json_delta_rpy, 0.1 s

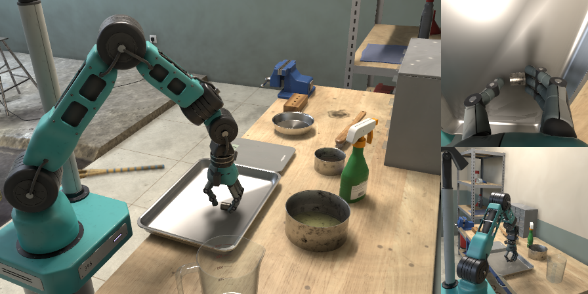R 378 270 25, -1 -1 -100, 99 13 -1, 34, tips 0 -24 122, 19 23 123, 0 24 123, -19 23 123. Camera 811 -592 704, -40 79 -47, 90 43 -4

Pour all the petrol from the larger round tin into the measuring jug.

{"arm": {"position": {"x": 2.5, "y": -0.6, "z": 14.7}, "rotation": {"roll": -0.3, "pitch": -0.9, "yaw": 0.5}}}
